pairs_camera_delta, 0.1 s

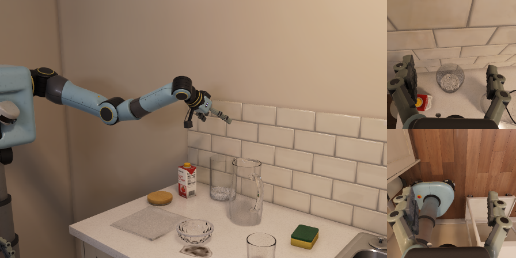R -553 378 1082, 1 98 22, -65 17 -74, 104. L 95 -36 1551, 58 46 67, 68 17 -71, 104. Camera 1537, -1 -98 -22

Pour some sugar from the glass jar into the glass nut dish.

R: position x=+0 y=+20 z=+5 rotation rx=+0.0 ry=+0.0 rz=+0.0 | L: position x=+0 y=+21 z=+5
